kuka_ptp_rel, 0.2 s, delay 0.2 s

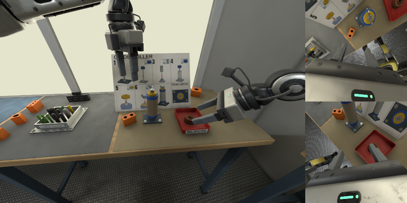R joints 111 76 -102 128 -73 48 -12, 405 -166 919, 35 61 -71, 87 -50 0, 78. L joints 121 20 -93 74 -63 105 14, 458 80 1044, 0 0 -100, -68 -73 0, 56. Torso joints 267. Base. Head 0 34. Camera 129 0 1159, 83 0 -56, 0 -100 0

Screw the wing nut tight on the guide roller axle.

END
